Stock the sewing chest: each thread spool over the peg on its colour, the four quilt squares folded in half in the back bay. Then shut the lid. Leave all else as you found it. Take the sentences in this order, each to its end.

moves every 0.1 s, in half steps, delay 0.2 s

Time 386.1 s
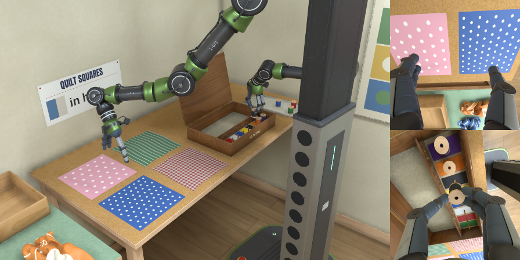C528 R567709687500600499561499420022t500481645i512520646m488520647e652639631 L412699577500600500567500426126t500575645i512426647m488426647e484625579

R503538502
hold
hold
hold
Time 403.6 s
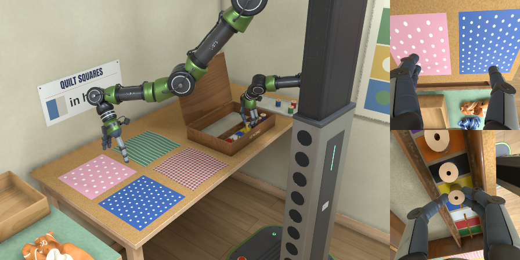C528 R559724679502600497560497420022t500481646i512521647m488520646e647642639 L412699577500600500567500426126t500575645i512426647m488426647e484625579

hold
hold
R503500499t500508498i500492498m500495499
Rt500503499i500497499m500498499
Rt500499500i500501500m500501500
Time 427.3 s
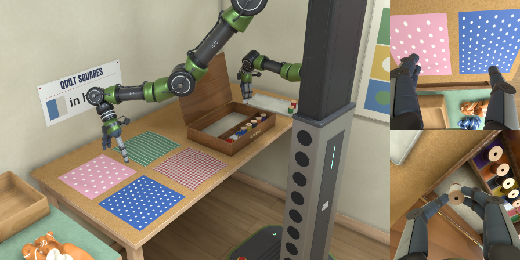C528 R559705722500600501528501404022t500481645i512519647m488521647e626645644 L412699577500600500567500426126t500575645i512426647m488426647e484625579

R476500387499480502500
R476500387499480502500
R477500385499480502500
R474498385500480500500
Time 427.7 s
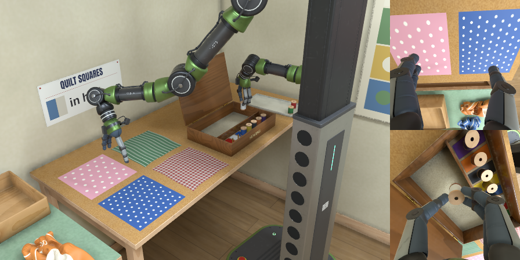C528 R554705701500600501540501408022t500481645i512519647m488521647e636644640 L412699577500600500567500426126t500575645i512426647m488426647e484625579

R475500384498480499500
R475500384498480499500
R475500384497480501500
R476500387499480502500t500510497m500490497
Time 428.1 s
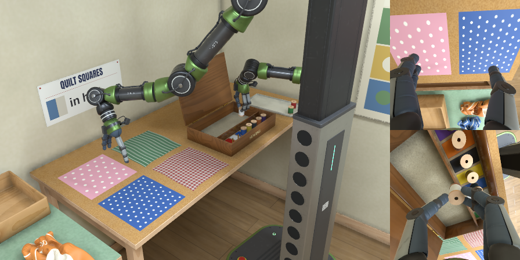C528 R550705685500600501548501412022t500481645i512519647m488521647e640644641 L412699577500600500567500426126t500575645i512426647m488426647e484625579

R478498400499482502500
R484500421499486502500
R491498450
hold
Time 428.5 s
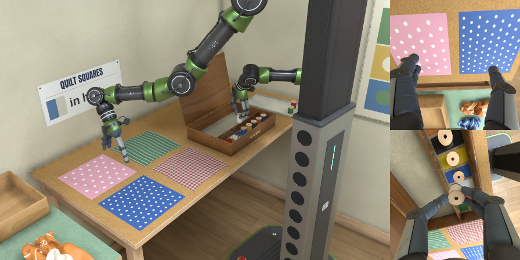C528 R546705667500600501558501418022t500480645i512519647m488521647e642643645 L412699577500600500567500426126t500575645i512426647m488426647e484625579

hold
R502500497
hold
hold
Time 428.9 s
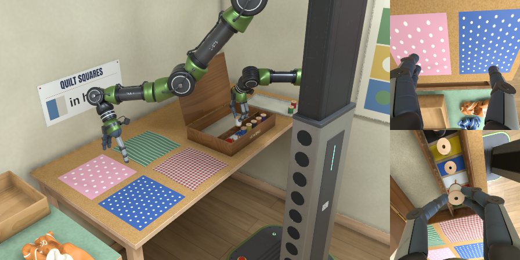C528 R544705661500600501560501420022t500480645i512519647m488520647e642644647 L412699577500600500567500426126t500575645i512426647m488426647e484625579

R503510499497500501500
R502524501
R503544502494500501500
R502556504494500501500
R505556503494500501500
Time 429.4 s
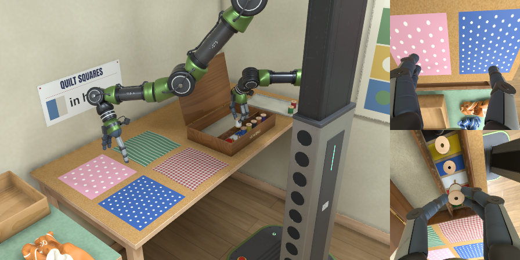C528 R544708660500600499560500420022t500480645i512519647m488520647e642644647 L412699577500600500567500426126t500575645i512426647m488426647e484625579

R503546502496500502500
R504530501
hold
hold
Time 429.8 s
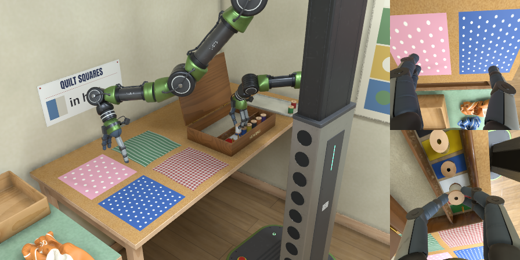C528 R544716661499600496560498420022t500480645i512519647m488520647e641644646 L412699577500600500567500426126t500575645i512426647m488426647e484625579

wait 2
R502500501
R500502500
R499506502
R502508501
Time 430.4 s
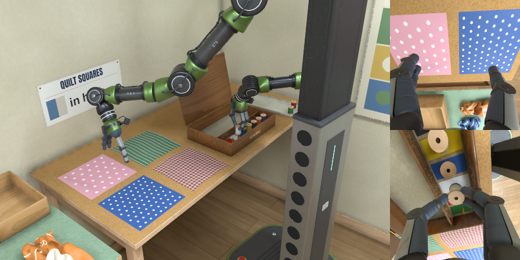C528 R544718661499600496561498420022t500480645i512519647m488520647e641644646 L412699577500600500567500426126t500575645i512426647m488426647e484625579

R502510501
R503510499
R503510499
R503510499
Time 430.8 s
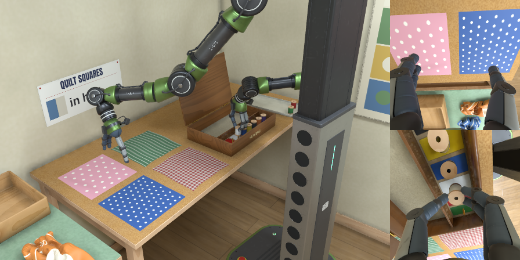C528 R544719661499600496561498420022t500480645i512519647m488520647e640644646 L412699577500600500567500426126t500575645i512426647m488426647e484625579

hold
hold
hold
hold
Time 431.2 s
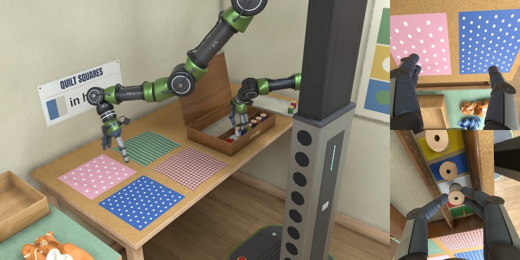C528 R544721661499600496560498420022t500480645i512519647m488520647e640644646 L412699577500600500567500426126t500575645i512426647m488426647e484625579

R503504499
R503510499
R503514499
R502516501
R502516501
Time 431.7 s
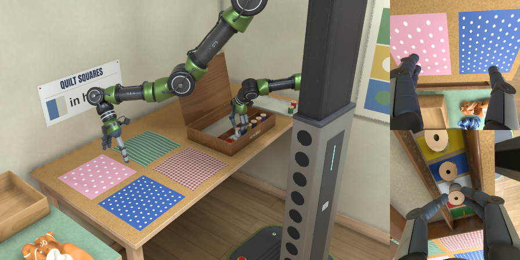C528 R544722661499600496560498420022t500480645i512519647m488520647e640644646 L412699577500600500567500426126t500575645i512426647m488426647e484625579

R503516499
hold
hold
hold
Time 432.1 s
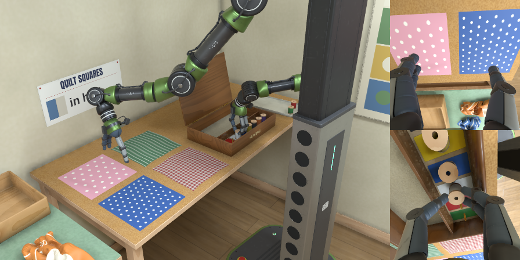C528 R544724661499600496561498420022t500480645i512519647m488520647e639644646 L412699577500600500567500426126t500575645i512426647m488426647e484625579

Rt500510497i500491498m500489496
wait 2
Rt500505499i500496499m500495499
Rt500501500i500500499m500500501
Rt500499500i500502500m500502500
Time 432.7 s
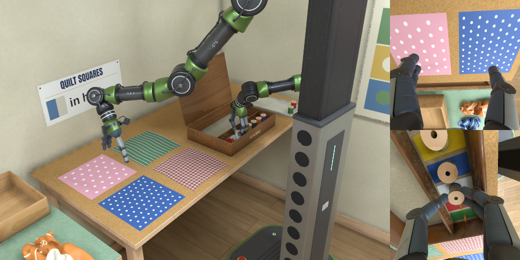C528 R544725661499600496561498420022t500480645i512519647m488520646e639644646 L412699577500600500567500426126t500575645i512426647m488426647e484625579

Rt500497500i500503500m500503500
Rt500496500i500503500m500504500
Ri500503500m500503500
Rm500501500
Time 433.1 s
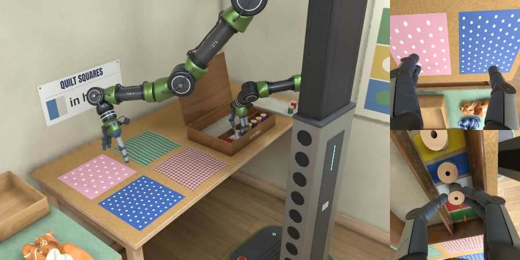C528 R544725661499600496561498420028t500478646i512522647m488523647e639644646 L412700577500600500567500426126t500575645i512426647m488426647e484625579

hold
hold
Ri500501500
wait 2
R503478499
R503456499i500501500
R503438499500504500500
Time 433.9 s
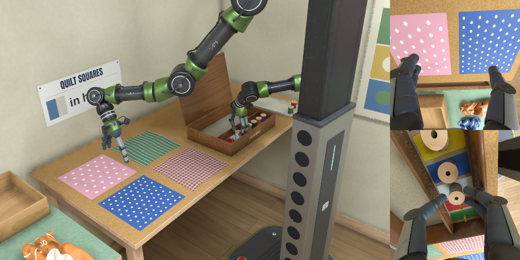C528 R544725661499600496561498420032t500475646i512524647m488525647e639644646 L412699577500600500567500426126t500575645i512426647m488426647e484625579

R505436503500508500500
R514448512500514500500
R524466521501522498500t500499500
R540478537501526498500
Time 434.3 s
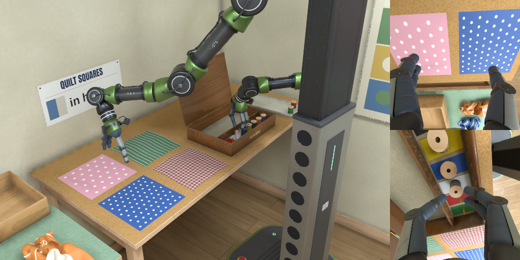C528 R544717661499600496559498419033t500475646i512525647m488525647e640644646 L412699577500600500567500426126t500575645i512426647m488426647e484625579

R553484551501528498500
R565486564503530499500
R577488575503530499500
R587490586503530499500
